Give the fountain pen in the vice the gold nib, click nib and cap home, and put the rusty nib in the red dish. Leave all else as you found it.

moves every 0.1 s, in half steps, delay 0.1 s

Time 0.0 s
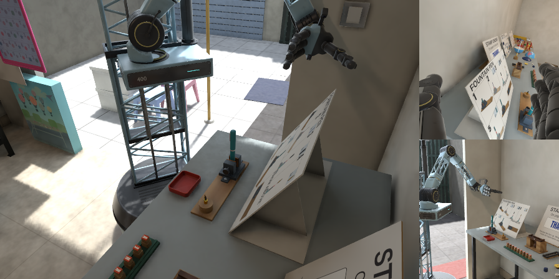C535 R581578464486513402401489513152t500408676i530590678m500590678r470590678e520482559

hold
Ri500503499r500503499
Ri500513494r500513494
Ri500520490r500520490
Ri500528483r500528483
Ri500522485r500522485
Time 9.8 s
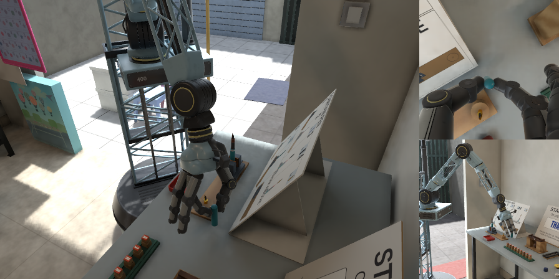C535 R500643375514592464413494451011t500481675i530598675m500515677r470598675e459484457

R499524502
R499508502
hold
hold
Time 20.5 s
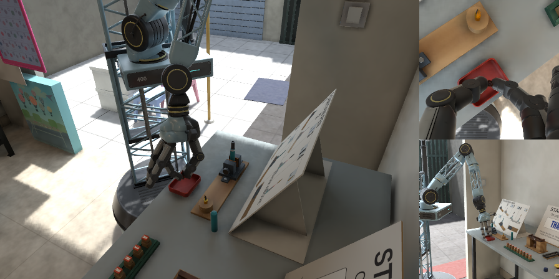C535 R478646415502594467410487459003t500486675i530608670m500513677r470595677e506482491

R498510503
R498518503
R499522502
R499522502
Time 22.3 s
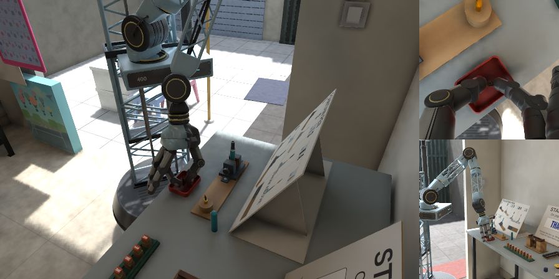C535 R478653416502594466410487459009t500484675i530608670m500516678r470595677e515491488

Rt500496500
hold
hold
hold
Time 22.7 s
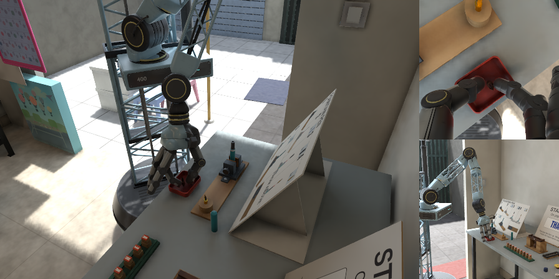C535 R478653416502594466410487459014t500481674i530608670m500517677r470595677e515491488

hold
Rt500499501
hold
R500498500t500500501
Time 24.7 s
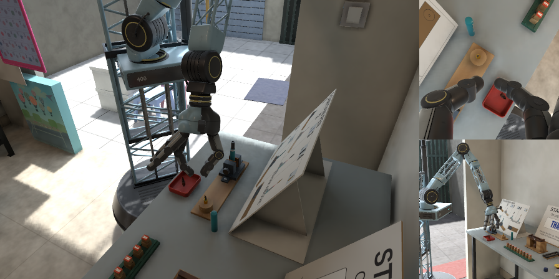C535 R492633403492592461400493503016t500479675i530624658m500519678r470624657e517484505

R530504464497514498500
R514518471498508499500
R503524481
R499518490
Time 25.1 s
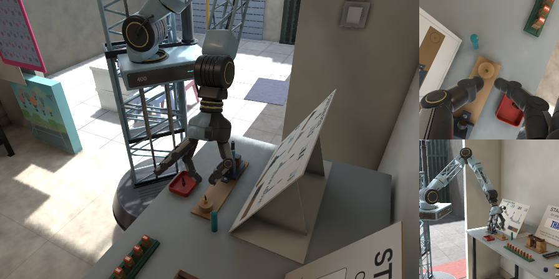C535 R496636397490591461401493511016t500479675i530624658m500519678r470624657e525492504

hold
hold
hold
R499512494
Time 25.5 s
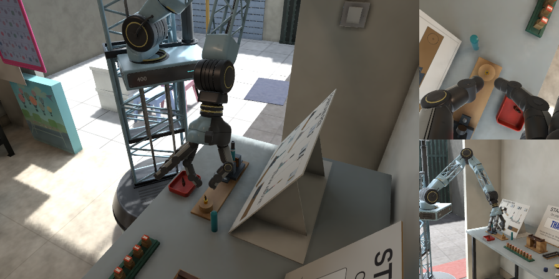C535 R496636397490591460401494510016t500479675i530624658m500519678r470624657e524492503

R499526487
R499534483
R499534483
R500526486
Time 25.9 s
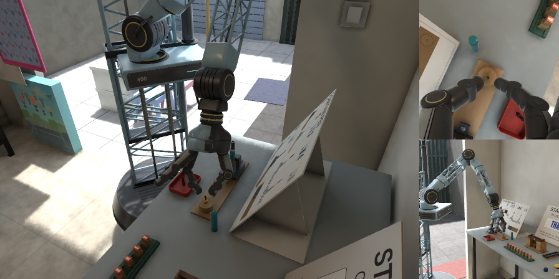C535 R496643394490591460401493510016t500479675i530624658m500519678r470624657e524495496

R500518488
R500508496
R500502500
hold
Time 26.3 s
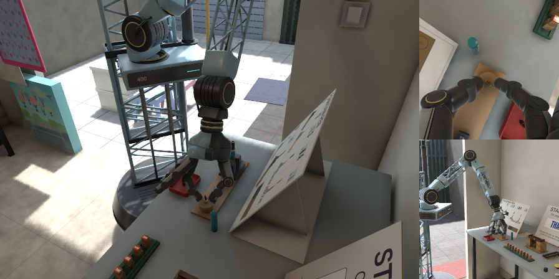C535 R496645392490591460401493510016t500479675i530624658m500519678r470624657e523496494

hold
Rt500503500m500497500
Rt500504500m500495500
hold
Rt500504500m500495500
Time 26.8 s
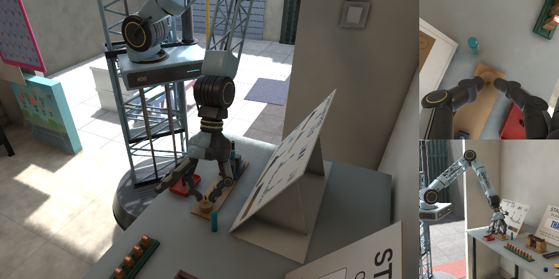C535 R496645392490591460401494510011t500482675i530624658m500516678r470624657e523496494

Rt500504500m500495500
Rt500504500m500495500
Rt500504500m500495500
Rt500501500m500497499
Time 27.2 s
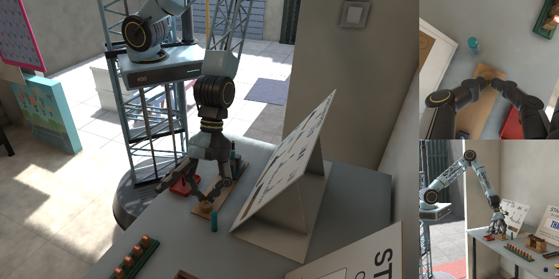C535 R496645392490591460401494510003t500485676i530624658m500511679r470624657e523496494

Rt500503498i500499501m500493496r500496503
Rt500506497i500494505m500489494r500493506
Ri500490508m500490495r500492506
Rm500490496r500492506
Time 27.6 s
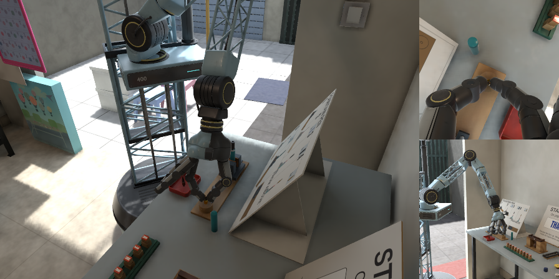C535 R496645392490591460401494510001t500485675i530620661m500510677r470620661e523496494

Ri500492506r500492506
Ri500492505r500492505
Rt500506498i500492505r500492505
Ri500492505r500492505
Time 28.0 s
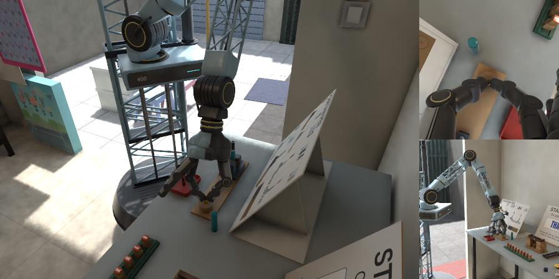C535 R496645392490591460401494510001t500486675i530609669m500510677r470610668e523496494

Ri500492505r500492504
R500498500i500493504r500492504
R500494500i500496502r500493504
R500490500
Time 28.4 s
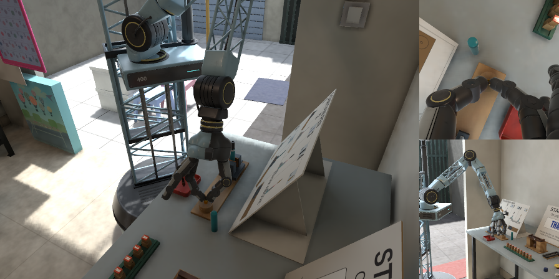C535 R496645392490591460401494510001t500486675i530601674m500510678r470601673e523496494

R500486500i500498501r500496503
R500482500i500497501r500496502
R501474503
R505462510
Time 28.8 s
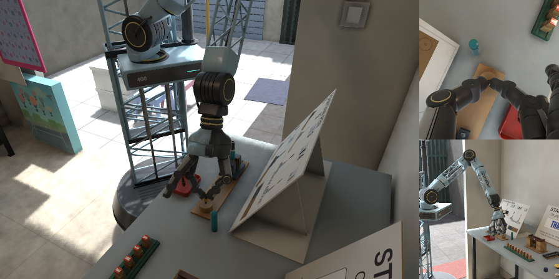C535 R496642392490591460401494510001t500486675i530598675m500510678r470596676e524495497

R514450523i500497501
R524440537e522486580
R533436549
R538438560
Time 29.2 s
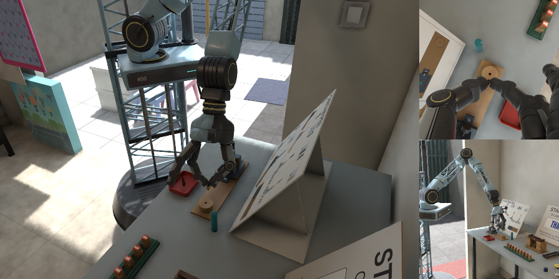C535 R500631398491591460401494510001t500486675i530595676m500510678r470595676e527490512

R539444565
R543450570
R546456574
R543466570
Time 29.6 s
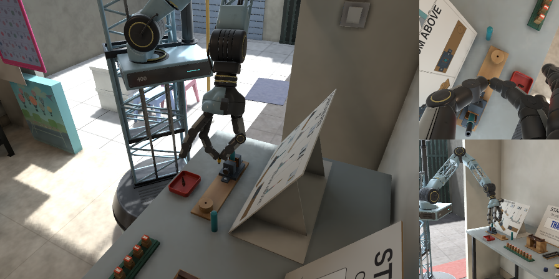C535 R508619412491591460401494510001t500486675i530594676m500510678r470595676e528487535

R538482564e514516590
R532496551501500503500e516518569
R523504538e510514544
R512506522e505506522
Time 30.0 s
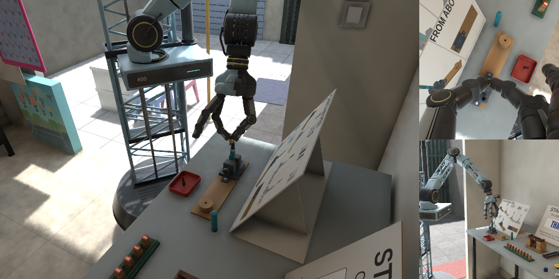C535 R516616425490591460401493510001t500486675i530594676m500510678r470595676e530489549

Re503504507
R502502501
hold
hold
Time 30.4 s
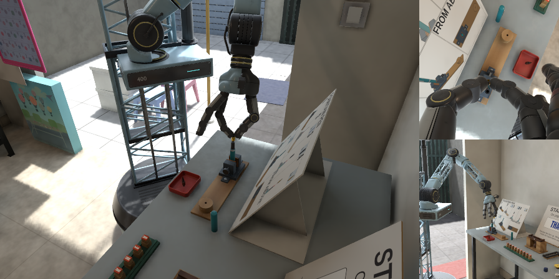C535 R517617426490591460401493510001t500486675i530594676m500510678r470595676e530490550

R501500503
R500502507
R500502512
R500502512
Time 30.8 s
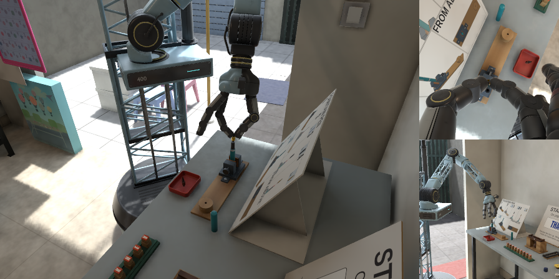C535 R517617428490591460401493510001t500486675i530594676m500510678r470595676e530490551

R500502512
R499504509
R500504512
R500504512
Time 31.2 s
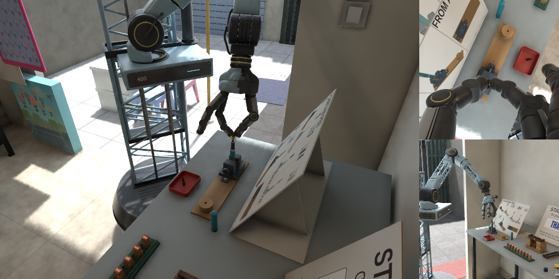C535 R517618430490591460401493510001t500486675i530594676m500510678r470595676e529490553

R500502512
R501502510
R500506507
R501510503
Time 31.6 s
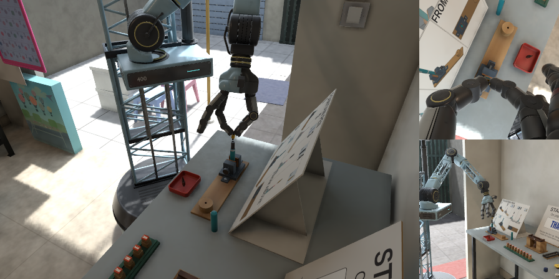C535 R517618432490591460401493510001t500486675i530594676m500510678r470595676e529490555

R500512500
R498512499
R498510499
R500510500
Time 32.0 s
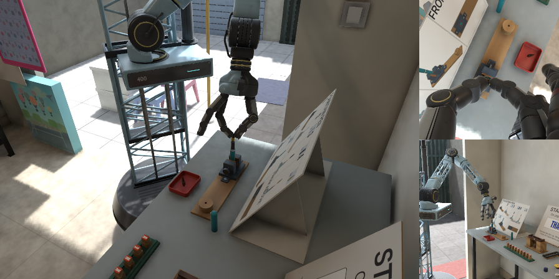C535 R517621432490591460401493510001t500486675i530594676m500510678r470595676e530490553

R500512500
R500512500
R500514500
R500516500t500507497m500491497
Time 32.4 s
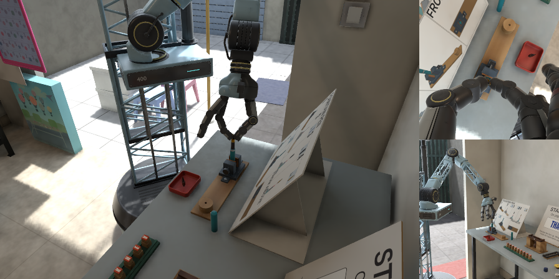C535 R517623432490591460401493510000t500486675i530594676m500510677r470595676e530490552

R500518500
R500520500
R501500498t500505498m500489496
Rt500503500i500501499m500492498r500501500
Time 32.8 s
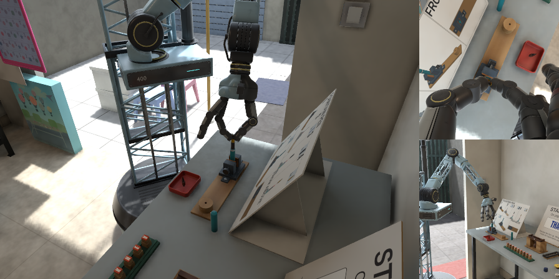C535 R517623432490591460401493510001t500487674i530594676m500511677r470595676e530490552

R499502497i500505497r500505498
Rt500504499i500506497m500490497
Rt500505498i500504499m500489496
Ri500500501r500499500
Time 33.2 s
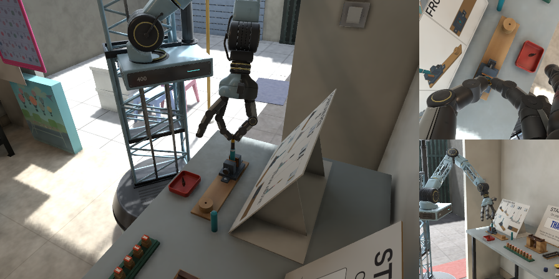C535 R517623432490591460401493510001t500486675i530600674m500510678r470599675e530490552

R500502500i500497502r500497501
R500498500
R501494498
R499492497i500497501r500498501
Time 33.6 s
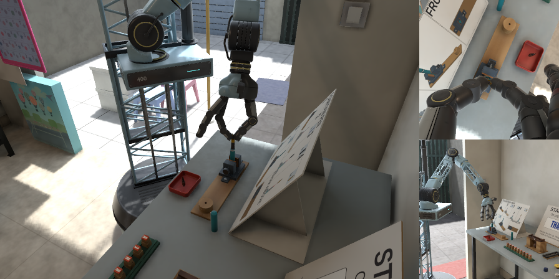C535 R517622432490591461401493510001t500486675i530597675m500511678r470596675e530490552

R499490497
hold
hold
R500496500
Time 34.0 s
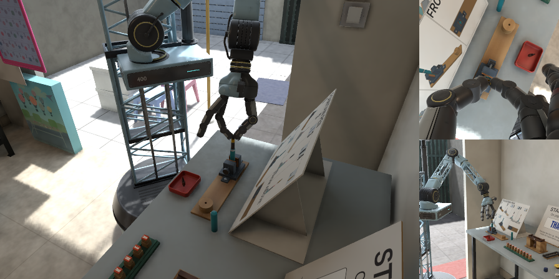C535 R517622432490591461401493510001t500486675i530594676m500510678r470595676e530490552

hold
Rt500504499m500492497
R501498498t500501499m500498499
R500500500t500499500m500501500
R500500500
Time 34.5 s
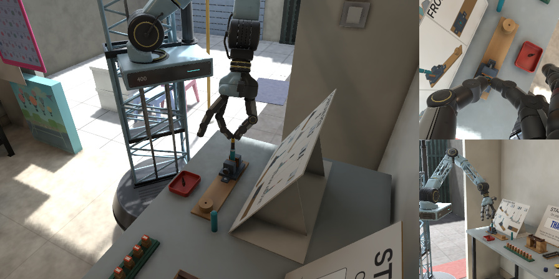C535 R517622432490591460401493510003t500486675i530594676m500512679r470595676e530490552

R500498500t500499500m500501500
R500496500t500498500
R500490500t500496500m500503499
R500478500t500492500i500513494m500508499r500512494
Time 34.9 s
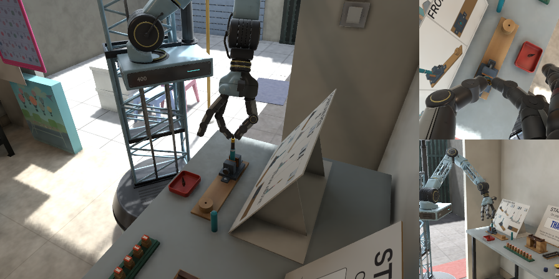C535 R517621432490591460401493510006t500484675i530594676m500513679r470595676e529490553

R499468497t500489500i500517491m500511499r500517491
R494462491500498500500t500490500i500520487m500510500r500517490
R488466478500492500500i500518487r500516489
R480476457498484499500i500514490r500514489
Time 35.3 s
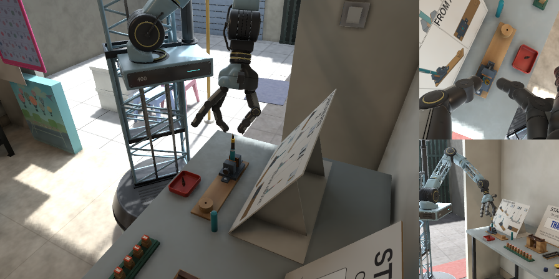C535 R516613430491591460401493508027t500474675i530615664m500524678r470613666e526486554

R472492440498478499500i500509493r500511492e460454420
R468506430498476499500m500501500r500506495e469466407
R468514430498474499500e476480404
R468518430499474497500i500503497r500501499e477490405
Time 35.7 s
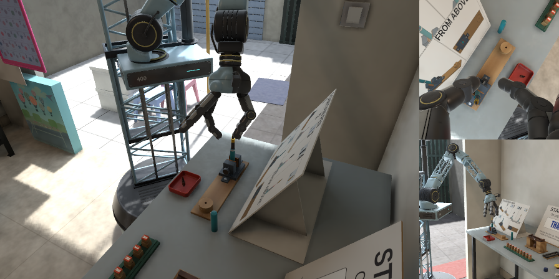C535 R510614416498591458401493491030t500472675i530622660m500525678r470624658e520480536

R468520430499474497500e482496406
R469524429498472499500e489508408
R471530430497472498500e506524412
R471534430497472498500e524544418
